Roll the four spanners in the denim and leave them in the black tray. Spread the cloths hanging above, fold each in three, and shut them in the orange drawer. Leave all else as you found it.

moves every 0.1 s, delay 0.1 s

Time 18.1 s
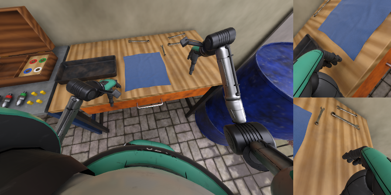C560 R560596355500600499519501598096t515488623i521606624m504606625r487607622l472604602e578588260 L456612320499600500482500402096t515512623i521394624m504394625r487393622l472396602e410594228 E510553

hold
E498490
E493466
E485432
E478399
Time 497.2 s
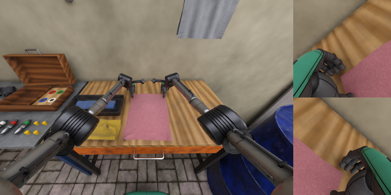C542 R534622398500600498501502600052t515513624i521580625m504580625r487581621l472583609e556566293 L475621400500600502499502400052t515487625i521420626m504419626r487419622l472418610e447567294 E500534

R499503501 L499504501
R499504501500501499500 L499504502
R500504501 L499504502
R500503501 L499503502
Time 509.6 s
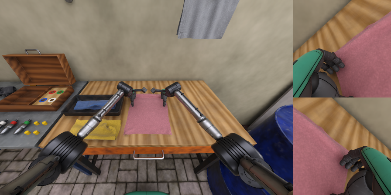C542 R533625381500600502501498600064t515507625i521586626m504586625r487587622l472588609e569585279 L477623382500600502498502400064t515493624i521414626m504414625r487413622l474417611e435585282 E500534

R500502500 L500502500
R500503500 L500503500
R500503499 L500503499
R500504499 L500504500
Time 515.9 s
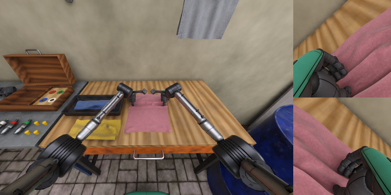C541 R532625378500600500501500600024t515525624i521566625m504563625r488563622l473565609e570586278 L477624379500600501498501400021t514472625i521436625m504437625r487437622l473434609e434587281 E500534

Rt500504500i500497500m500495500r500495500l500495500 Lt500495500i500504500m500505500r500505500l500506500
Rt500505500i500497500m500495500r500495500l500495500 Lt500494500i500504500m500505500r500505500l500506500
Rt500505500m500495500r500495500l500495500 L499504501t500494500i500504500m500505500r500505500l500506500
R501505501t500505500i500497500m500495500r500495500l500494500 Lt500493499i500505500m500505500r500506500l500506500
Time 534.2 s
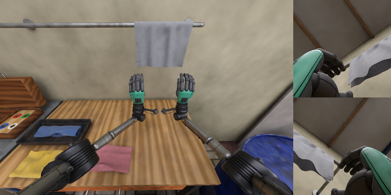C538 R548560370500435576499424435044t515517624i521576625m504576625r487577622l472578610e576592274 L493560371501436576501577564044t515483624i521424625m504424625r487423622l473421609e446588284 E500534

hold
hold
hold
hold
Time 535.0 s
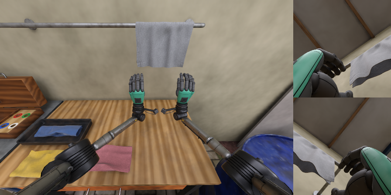C538 R548560370500435576499424435041t515519624i521575625m504575625r487574622l472577610e576592274 L493559371501436576501576564040t515481624i521426625m504426625r487425622l473423609e446588284 E500534

R500489508t501507499m500499500l500497500e502492508 L499489507t501493499i500503500m500501500
R499487509t500501500i500499500m500499500l500499500 L499487508t500499500i500501500m500502500
R499487509t501504500i500498500m500498500l500499500 L499487508t501496500i500503500m500502500
R498488509t500498500i500500501m500499500 L499488508t501488498i500507499m500504499
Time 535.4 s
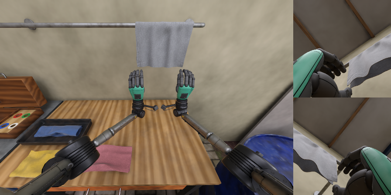C538 R548555374500435576499424435032t515524624i521571625m504571625r487572622l472574610e577588277 L493555374501436576501576564034t515477624i521428625m504428625r487428622l473426609e446586286 E500534

R499488509t500498500 L499488508t500499500i500501500m500500501
R499487509i500501500m500501500 L499488508t499505501m500500501
R499488508 L499489508
R499490506 L499490506
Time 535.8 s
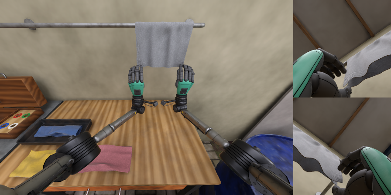C538 R547550378500435576499424435033t515523624i521571626m504571625r487572622l472574610e575586280 L492550377501436576501576564031t515475624i521430625m504428626r487428622l473426609e447583288 E500534

R500494505 L499493504i500499500
R500497503 L500496502
hold
R500499499
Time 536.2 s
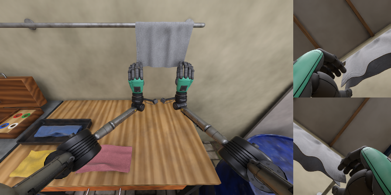C538 R547548380500435576500424435034t515523624i521571625m504571625r487572622l472574610e574584282 L492548379501436577501577564034t515478624i521429625m504428626r487428622l473426609e447581289 E500534

hold
hold
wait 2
R500499500t500504500i500495500m500496500r500495500l500496500 L499499500t500495500i500504501m500506500r500505500l500504500
R500497500t500507500i500492500m500493500r500492500l500493500 L500497500t500492500i500507501m500509500r500508500l500507500
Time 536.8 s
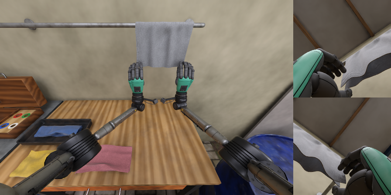C538 R547548379500435576500424435034t515523624i521571625m504571625r487571622l472574610e575584282 L492548379501436577501577564034t515477624i521429625m504429626r487428622l473426609e447581289 E500534

R500496500t500510500i500494500m500490500r500494500l500490500 L500496500t500495500i500510500m500506500r500506500l500510500
R500497500t500503500i500494500m500495500r500494500l500495500 L500496499t500495500m500506500r500506500l500505500
R500498500t500502500i500496500m500496500l500496500 Lt500496500l500504500
Rt500502500 Lt500498500m500501500
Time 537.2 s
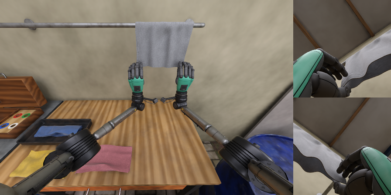C538 R547547379500435576499424435017t515530624i521563626m504562625r487563622l472565610e575584282 L492546379501436576501576564017t515470625i521439626m504438626r487437622l472435609e447581289 E500534

Lt501496499i500504499m500502499r500507500l500508500
Rt500505499i500495499m500498500r500495500l500495500 Lt500498500i500502500m500504500r500503500l500503500
Rt502517494i499488496m500495498r500493500l500493500 Lt500496500i500504500m500506500r500506500l500506500
Rt503528488i499483493m501491496 Lt500496500i500504500m500505500r500506500l500506500
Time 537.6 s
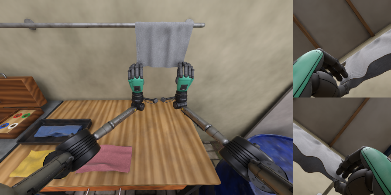C538 R547547379500435576499424435009t515535623i521558625m504559625r487558622l472560610e575584282 L492546379501436577501577564010t515466624i521442625m504442626r487443622l472440610e447581289 E500534

Rt503525488i499486494m501492497r500496500l501496499 Lt500495500i500505500m500506499r500506500
Lt500496500i500505500m500506500r500506499l500506499
Rt503520490i499485494m500496499r500498500l500498500 Lt500496500i500505500m500505500r500505499l500505500
Rt503520490i499484494m500495498r500498500 Lt500495500i500505499m500505500
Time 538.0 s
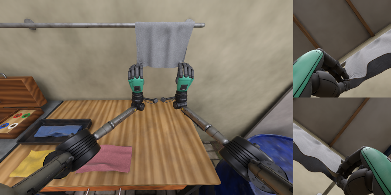C538 R547547379500435576499424435000t516544620i521555624m505554623r487553622l473555609e575584282 L492546379501436577501577564000t515462625i521447626m504449626r487450622l472448609e447581289 E500534

Rt503521490m500494498r500498500l500498500 Lt500494500i500506499
Ri498483493m500494498r500498500l500498500 Lt500492499
Rt503522489i498483493m500493498r500498500l500498500 Lt501488496i499506498m501504498
Ri496483493r500498500l500498500 Lt503475490i498513495m501508496
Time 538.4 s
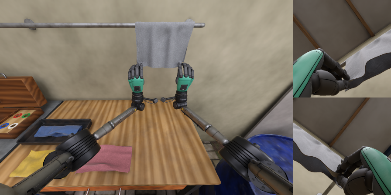C538 R547547379500435576499424435000t516546620i525553625m504552623r487551622l472553609e575584282 L492546379501436577501577564000t515461626i522449626m504451627r487453621l472451610e447581289 E500534

Rt503521489m500493497r500498500l500498500 Lt504465482i497520491m501512494
Rt504521489i495484493r500498499l500498500 Lt505464481i497521490m501511494
Ri498482492m501493497
Rt505522489i497482492r500499500
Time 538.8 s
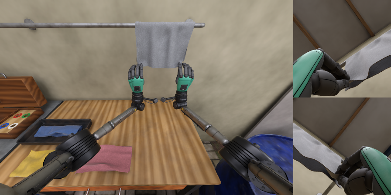C538 R547547379500435576499424435000t514547620i523552625m503552624r487548621l472550609e575584282 L492546379501436577501577564000t515458625i522449626m505454625r487453621l472451610e447581289 E500534

Rr500499500l501499500
Ri499481491m501491495
Rt505522488i497480491
Rm501490495
R500499499t505523488
R500499495499501500500 L500499496499500500500
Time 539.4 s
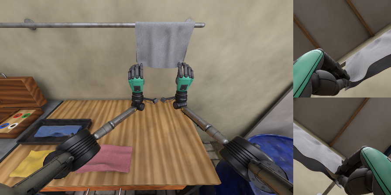C538 R547547379500435576499424435000t514548621i523552626m504552625r487547621l473549609e575584282 L492546379501436577501577564000t515457624i522449626m504455625r487453621l472451610e447581289 E500534

R500498490498501500500 L500498490498500500500
R500497483497500500500 L499497484497500500500
R500495478496500500500 L499495479496500500500
R501494474495500500500 L499493475496500500500
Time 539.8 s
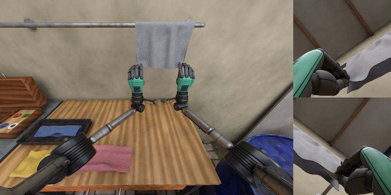C538 R547546376501438578499422438000t514548621i523552626m504553625r487547621l473549609e579586278 L492546376501438578501578562000t515457624i522448626m504455625r487453621l472451610e442585286 E500534

R501493472495500500500 L499492472495500500500
R501492472495500500500 L499492472495500500500
R500491472495500500500 L499491472495500500500
R501489472494500500500e518506473 L499489473494501500500e484513479
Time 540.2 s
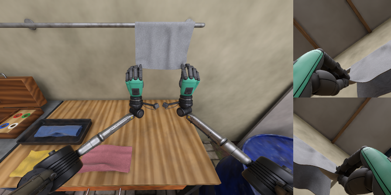C538 R547543365501444583499417444000t514548621i523552626m504553625r487547621l473549609e589590267 L491543365501444583501583556000t515457624i522448626m504455625r487453621l472451610e432591279 E500534

R501489472493500500500 L499488473493500500500
R501487472493500500500 L499487473493500500500
R501486472493500500500 L499486473493500500500
R501486474494500500500 L500487475494500500500
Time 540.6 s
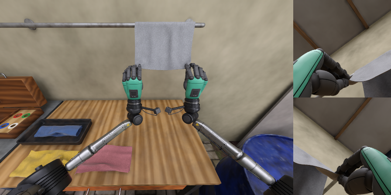C538 R547539354501453588499412453000t514548621i523552626m504553625r487547621l473549609e597592256 L491539354501453588501588547000t515457624i522448626m504455625r487453621l472451610e425597270 E500534

R500487477495500500500 L500487478494500500500
R500489482495500501500 L499489483495500500500
R501491487496500500500 L499491487497501500500
R501494492 L500495493498500500500
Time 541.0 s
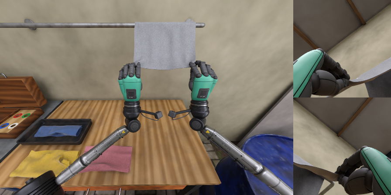C538 R547534344501461592499408461000t514548621i523552626m504553625r487547621l473549609e602591247 L491534345501461592500592539000t515457624i522448626m504455625r487453621l472451610e423600263 E500534

R500498497 L500497497
L500500500500500500500
hold
L500500500
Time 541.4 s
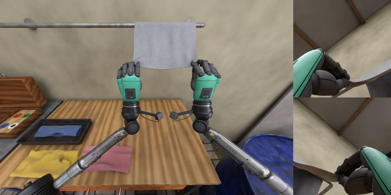C538 R547533342501463593499407463000t514548621i523552626m504553625r487547621l473549609e603590246 L490533343501463593500593537000t515457624i522448626m504455625r487453621l472451610e422600262 E500534

hold
B493500500
B480500499
B463500498
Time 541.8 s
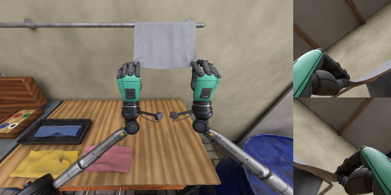C538 R547533342501463593499407463000t514548621i523552626m504553625r487547621l473549609e603590245 L490533343501463593500593537000t515457624i522448626m504455625r487453621l472451610e422600261 E500534

B451500498
B445500498
B447500498
B456500498
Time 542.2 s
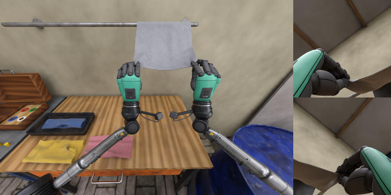C538 R547533342501462593499407462000t514548621i523552626m504553625r487547621l473549609e603591246 L490533343501462593500593538000t515457624i522448626m504455625r487453621l472451610e422600263 E500534

B471500499
B488500500
hold
hold
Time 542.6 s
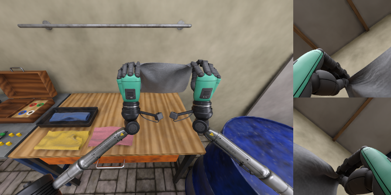C538 R547532342501462592499408462000t514548621i523552626m504553625r487547621l473549609e603591248 L490532343501462592500592538000t515457624i522448626m504455625r487453621l472451610e422601264 E500534

hold
hold
hold
hold
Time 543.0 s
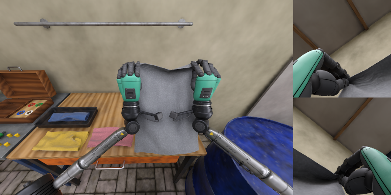C538 R547533342501463593499407463000t514548621i523552626m504553625r487547621l473549609e603590245 L490533343501463593500593537000t515457624i522448626m504455625r487453621l472451610e422600262 E500534

hold
hold
hold
hold
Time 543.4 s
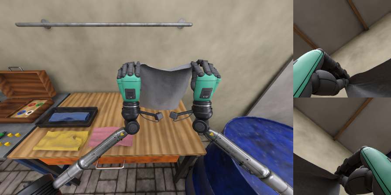C538 R547533342501463593499407463000t514548621i523552626m504553625r487547621l473549609e603590245 L490533343501463593500593537000t515457624i522448626m504455625r487453621l472451610e422600262 E500534

hold
hold
hold
hold
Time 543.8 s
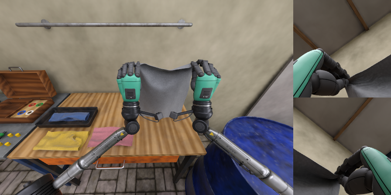C538 R547533342501462593499407462000t514548621i523552626m504553625r487547621l473549609e603591246 L490533343501462593500593538000t515457624i522448626m504455625r487453621l472451610e422600262 E500534

R500500501 L500500501
R500500504499500500500 L500500504499500500500
R501501509497500500500 L500500509497500500500
R502501515496500500500 L501501515496500500500
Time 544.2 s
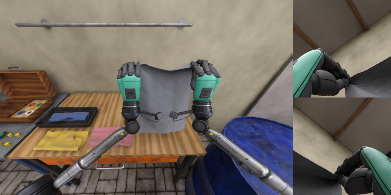C538 R547533343501463593499407463000t514548621i523552626m504553625r487547621l473549609e603591246 L491533344501463593500593537000t515457624i522448626m504455625r487453621l472451610e422600262 E500534

R502502520495500500500 L501502519495500500500
R502503523494500500500 L501503522494500500500
R502503525493500500500 L501504524493500500500
R502503525493500500500 L501504525493499500500
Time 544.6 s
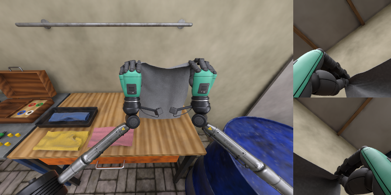C538 R548534351501469595499405469000t514548621i523552626m504553625r487547621l473549609e601591249 L491534351502469595500595531000t515457624i522448626m504455625r487453621l472451610e425600265 E500534

R502503525493500500500 L501504525493500500500
R502504525493500500500 L501504525493500500500
R502504526493500500500 L501504525493500500500
R501504526494500500500 L501504525493500500500
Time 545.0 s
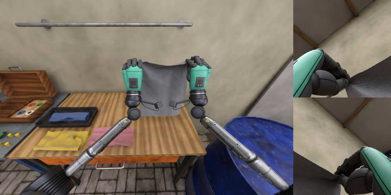C538 R549536362501479598499402479000t514548621i523552626m504553626r487547621l473549609e598591254 L491536362501479598500598521000t515457624i522448626m504455625r487453621l472451610e429599268 E500534

R501504525493500500500 L501504525493500500500
R500505525493500500500 L500504525493499500500
R501504525493500500500 L500505525493499500500e506493512
R500505525493500501500 L500505525494500500500e501489515
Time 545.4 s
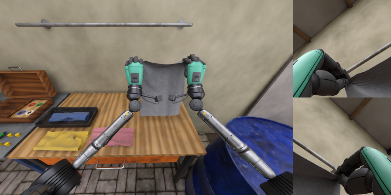C538 R550538373501488599499401488000t514548621i523552626m504553626r487547621l473549609e595591260 L492538373501489599500599511000t515457624i522448626m504455625r487453621l472451610e433597272 E500534

R500505525493500500500 L500505525494500500500e501489514
R499505525494500500500 L500506525493500500500e502488514
R500505525494500500500 L500506525493500500500e500487515
R500506525494500500500 L499506525494500500500t504467482e502488514
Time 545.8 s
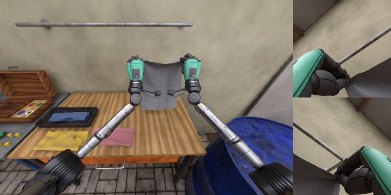C538 R550541384501498600500400498000t514548621i523552626m504553626r487547621l473549609e591590266 L492541384501498600500600502000t515457624i522448626m504455625r487453621l472451610e435593278 E500534

R500506525494500500500 L499506525494500500500e506490511
R499506525494500500500 L500506524494500500500
R500506524493500500500 L500506524493500500500
R500507524493500500500 L500507525493500500500
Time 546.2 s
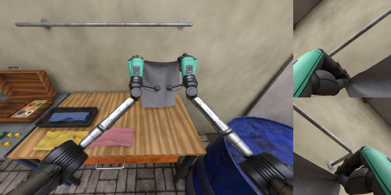C538 R550544395501506600500400506000t514548621i523552626m504553626r487547621l473549609e586588272 L492544394500506600500600494000t515456624i522448626m504455625r487453621l472451610e437588283 E500534

R500507524494500500500 L500507525494500500500
R499508525494500500500 L500508525494500500500
R499508525494500500500 L500508525494500500500
R500506523494500500500 L500507523494500500500
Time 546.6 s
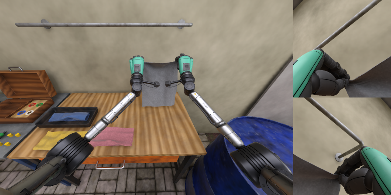C538 R550548405500515599500401515000t514549621i523552626m504553626r487547621l473549609e582585279 L492548405500516599500599484000t515456624i522448626m504455625r487453621l472451610e441583288 E500534

R500506520495500499500 L499506520495500500500
R501505515496500500500 L500505515496500500500
R500504511497500500500 L500504511497500500500
R500501506 L500502506
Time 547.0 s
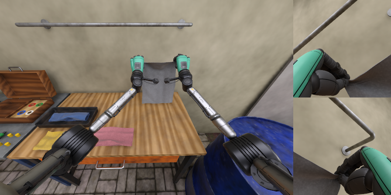C538 R550551414500523597500403523000t514549621i523552626m504553626r487547621l473549609e578581284 L492551414500523597500597477000t515456624i522448626m504455625r487453621l472451610e445578291 E500534

hold
L500499500
hold
hold
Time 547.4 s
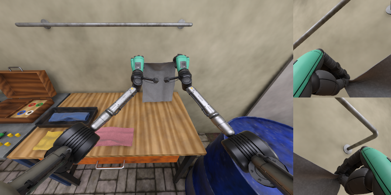C538 R550551415500524597500403524000t514549621i523552626m504553626r487547621l473549609e577580285 L492551416501524597500597476000t515456624i522448626m504455625r487453621l472451610e446577292 E500534

R500500500
hold
hold
hold
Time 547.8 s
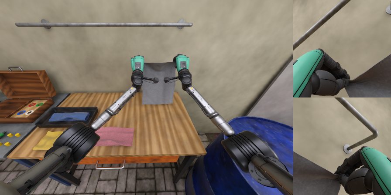C538 R550551415500524597500403524000t514549621i523552626m504553626r487547621l473549609e577580285 L492551416500524597500597476000t515456624i522448626m504455625r487453621l472451610e446577292 E500534

hold
hold
hold
hold
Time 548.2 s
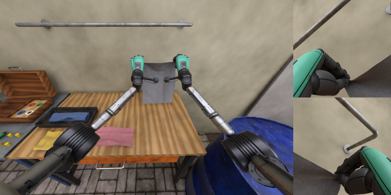C538 R550551415500524597500403524000t514549621i523552626m504553626r487547621l473549609e577580285 L492551416500524597500597476000t515456624i522448626m504455625r487453621l472451610e446577292 E500534

hold
hold
hold
hold
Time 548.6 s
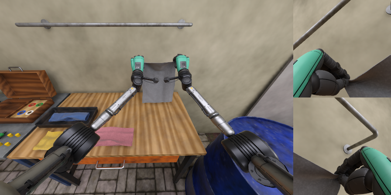C538 R550551415500524597500403524000t514549621i523552626m504553626r487547621l473549609e577580285 L492551416500524597500597476000t515456624i522448626m504455625r487453621l472451610e446577292 E500534

hold
hold
hold
hold
